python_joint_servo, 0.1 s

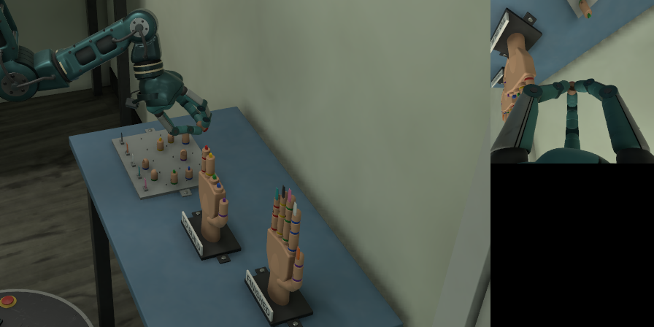R joints -28 8 109 -23 -109 -30, 493 164 212, 63 27 -72, 33 75 57, 8, tips 0 -13 151, 11 6 151, -9 5 150. Torso joints 811. Base. Camera 905 -1133 1088, -19 79 -58, 96 27 5
arm.servo_j([-0.488, 0.133, 1.910, -0.401, -1.898, -0.522])
arm.gripper.move(0.008)
arm.move_thumb(0.000, -0.013, 0.151)
arm.move_index(0.011, 0.006, 0.151)
arm.move_middle(-0.009, 0.005, 0.150)
torso.move(0.811)
base.move(0.000, 0.000, 0.000)

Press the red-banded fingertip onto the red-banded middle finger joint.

arm.servo_j([-0.496, 0.174, 1.900, -0.645, -1.860, -0.934])
arm.gripper.move(0.051)
arm.move_thumb(0.000, 0.026, 0.119)
arm.move_index(-0.032, -0.021, 0.100)
arm.move_middle(0.032, -0.020, 0.104)
